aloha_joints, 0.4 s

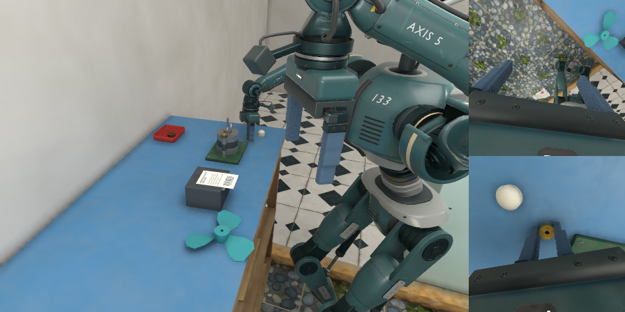R joints 75 97 -94 112 -96 72 15, 310 -479 15, 0 0 -100, -2 100 0, 24. L joints 146 48 -120 72 119 -114 20, 441 370 415, 0 0 -100, 0 -100 0, 110. Torso joints 379. Base. Camera 619 746 635, -17 -85 -49, -98 19 1
[2.549, 0.837, -2.102, 1.256, 2.086, -1.987, 0.355, 1.00, 1.312, 1.696, -1.642, 1.961, -1.667, 1.257, 0.258, 0.22, 0.379, 0.000, 0.000, 0.000]

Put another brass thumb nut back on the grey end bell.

[2.549, 0.837, -2.102, 1.255, 2.086, -1.986, 0.354, 1.00, 1.345, 1.714, -1.539, 1.987, -1.618, 1.384, -0.081, 0.19, 0.379, 0.000, 0.000, 0.000]
